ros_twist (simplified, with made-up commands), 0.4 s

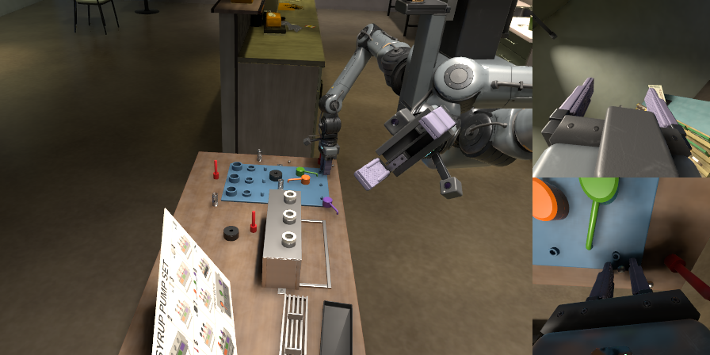R 159 -504 801, 0 -1 -100, 5 -100 1, 30. L 434 585 1490, 64 74 22, 55 -25 -80, 94. Base. Camera 671 1030 1748, -14 -84 -53, -99 15 3

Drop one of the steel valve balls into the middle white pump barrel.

right_twist: {linear: {x: 0.000, y: -0.001, z: 0.000}, angular: {x: 0.00, y: 0.00, z: 0.00}}
right_gripper: {position: 0.009}
left_twist: {linear: {x: 0.000, y: 0.000, z: 0.000}, angular: {x: 0.00, y: 0.00, z: 0.00}}
left_gripper: {position: 0.094}
cmd_vel: {linear: {x: 0.000, y: 0.000}, angular: {z: 0.000}}
